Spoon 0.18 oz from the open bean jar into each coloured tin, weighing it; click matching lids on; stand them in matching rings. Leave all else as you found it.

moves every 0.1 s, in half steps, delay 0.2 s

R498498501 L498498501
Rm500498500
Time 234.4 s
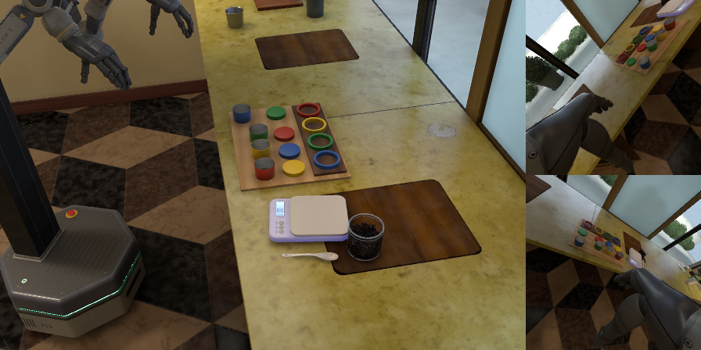C539 R394668554500600500598500479096t515488623i521606624m504606625r487607622l472604602e326653504 L420680648500600500402500521096t515512623i521394624m504394625r487393622l472396602e348689663

Ri498500500m500481499r500489501l500498501
Ri496500500m500456485r500458494l502476507
Ri495500500m502445462r502437467l506446496
Rm502460457r503450448l507440468
Ri498500500m502483470l505463455
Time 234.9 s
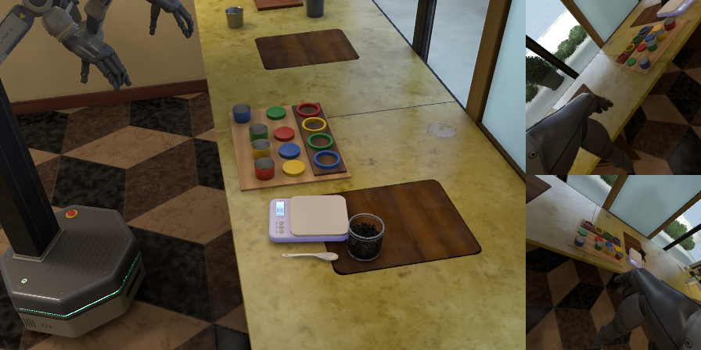C539 R394668554500600500598500479080t515488623i517606624m504560608r488561613l474576609e326653504 L420680648500600500402500521096t515512623i521394624m504394625r487393622l472396602e348689663

Rl501489465
Rm500499494l500500486
Rm500500495r500501495l500501494
hold
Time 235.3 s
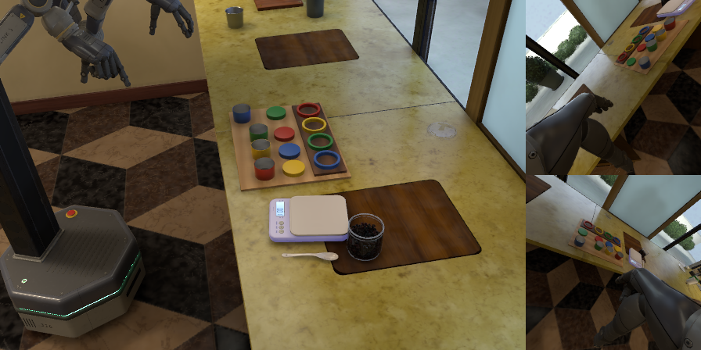C539 R394668554500600500598500479072t515488623i515605624m506543578r490539571l478538563e326653504 L420680648500600500402500521096t515512623i521394624m504394625r487393622l472396602e348689663

Rr500500498 Li501500500r500511501l500502501
Rr500500499 Li502500500m501500500r500542494l502524507
Li502500500m502500500r502563467l506554496
Lr503550448l507560468
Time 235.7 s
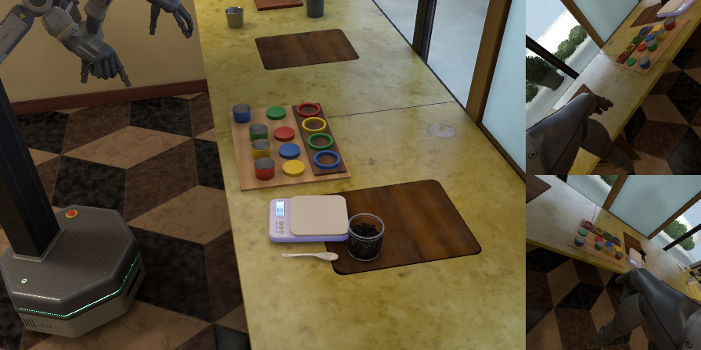C539 R394668554500600500598500479072t515488623i515606624m506543574r490540567l479539560e326653504 L420680648500600500402500521096t515512623i522395624m504394625r487411622l472403606e348689663

Ll505537455
Ll501511465
Ll500500486
Lr500499495l500499494
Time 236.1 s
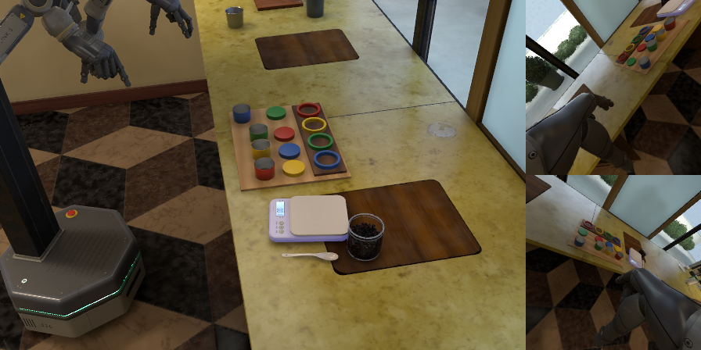C539 R394668554500600500598500479072t515488623i515606624m506543574r490540566l479539560e326653504 L420680648500600500402500521096t515512623i523394624m506394625r490461571l478462564e348689663

B501499501
Lr500500498 B504495502
R498500501 L498500501r500500499 B507489503
B511484505
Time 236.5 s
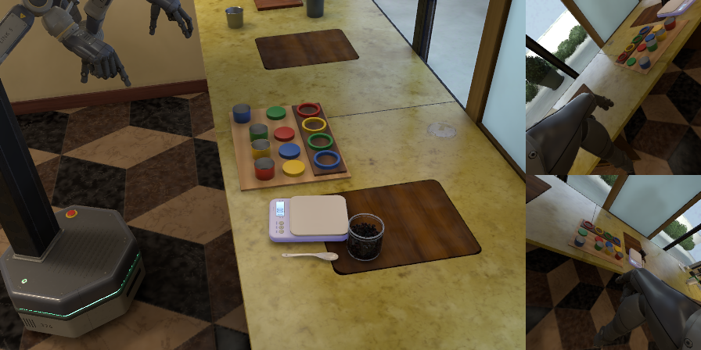C539 R395668554500600500598500479072t515488623i515606624m506543574r490540566l479539560e327653503 L420680647500600500402500521096t515512623i523394624m506394625r490460567l479461560e348689662

B515479508
B518474510
B521469511
B524466512
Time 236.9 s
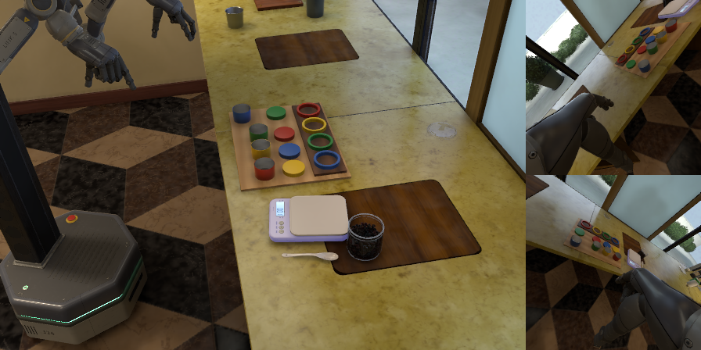C539 R402668544500600500598500482072t515488623i515606624m506543574r490540566l479539560e334653494 L424680639500600500402500518096t515512623i523394624m506394625r490460566l479461560e351689654

B527462513
B530458515
B533454517
B535451518
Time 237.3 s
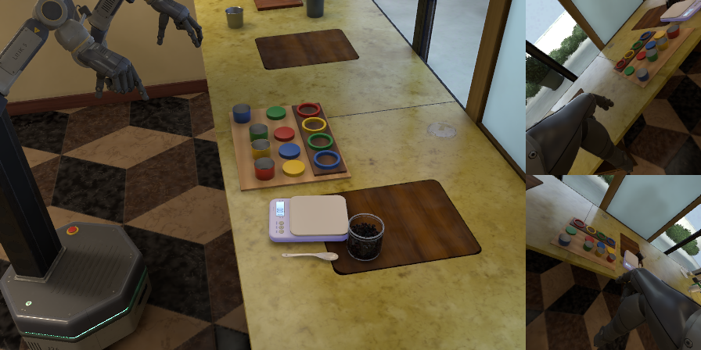C539 R413668530500600500599500486072t515488623i515606624m506543574r490540566l479539560e348653477 L432680625500600500401500514096t515512623i523394624m506394625r490460566l479461560e358689637

B537449518
B538447519
B539445520
B540443520
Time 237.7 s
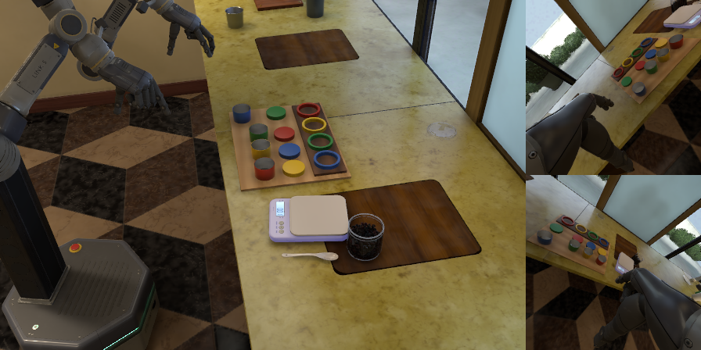C539 R428668513500600500600500491072t515488623i515606624m506543574r490540566l479539560e367653455 L442680609500600500400500509096t515512623i523394624m506394625r490460566l479461560e368689615

B541443520
B542442521
B542442521
B541443521
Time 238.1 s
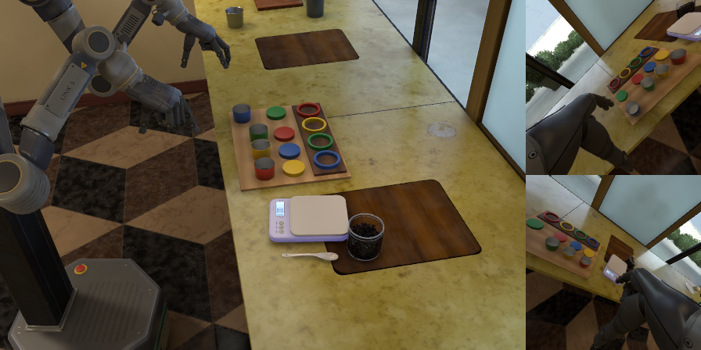C539 R447668493500600500600500498072t515488623i515606624m506543574r490540566l479539560e390653431 L455680590500600500400500502096t515512623i523394624m506394625r490460566l479461560e381689592

B540444520
B539445520
B538447519
B536450518
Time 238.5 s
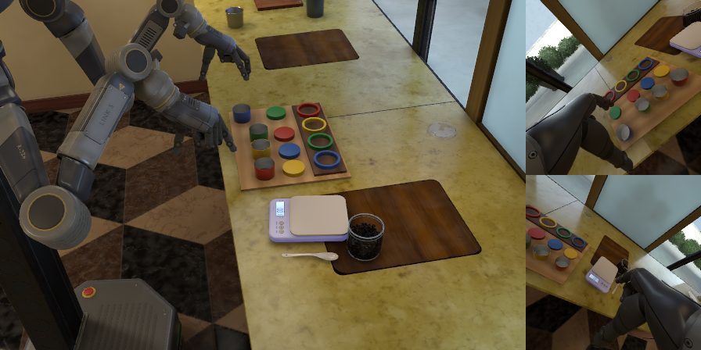C539 R470668473500600500600500505072t515488623i515606624m506543574r490540566l479539560e415653410 L471680570500600500400500495096t515512623i523394624m506394625r490460566l479461560e396689569

B534452517
B532455517
B530458515
B527462513
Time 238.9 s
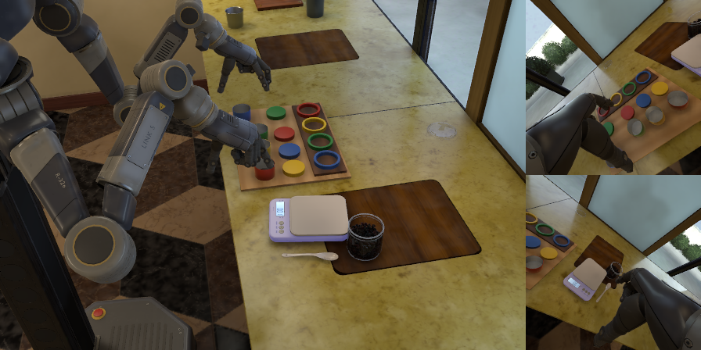C539 R488668459500600500599500510072t515488623i515606624m506543574r490540566l479539560e437653393 L484680556500600500401500490096t515512623i523394624m506394625r490460566l479461560e409689551

B524467512
B520471511
B517475509
B514480507
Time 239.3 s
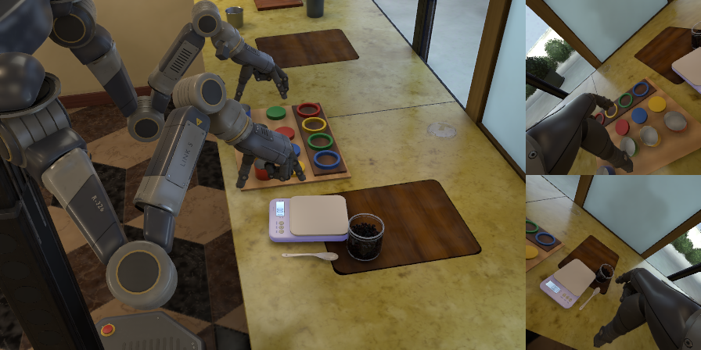C539 R501668450500600500599500514072t515488623i515606624m506543574r490540566l479539560e453653381 L493680547500600500401500486096t515512623i523394624m506394625r490460566l479461560e419689538

B510485505
B507490504
hold
hold
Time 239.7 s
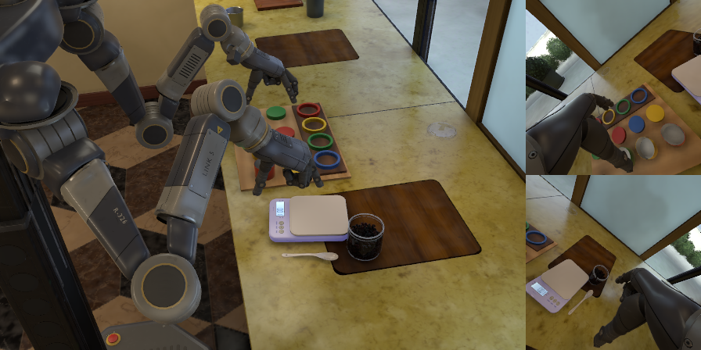C539 R506668447500600500599500515072t515488623i515606624m506543574r490540566l479539560e461653376 L497680543500600500401500485096t515512623i523394624m506394625r490460566l479461560e424689533

hold
hold
hold
hold
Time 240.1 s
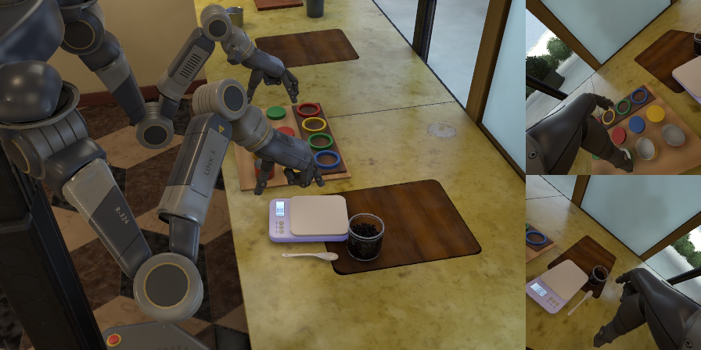C539 R506668448500600500599500515072t515488623i515606624m506543574r490540566l479539560e461653376 L496680544500600500401500485096t515512623i523394624m506394625r490460566l479461560e424689533

R500504500502506499500t500505501i500495501 L496504486500504500500t500495501i500509501m500506500
R497510502502512499500t500512501i500489501 L492510475500508500500t500488501i500515501m500512500
R493518504503520498500t500512501i500488501 L488522468500520500500t500488501i501514500m500512500
R494526506504528495500t500511498i500486493 L486538462500536500500t500487500i501509500m500512500
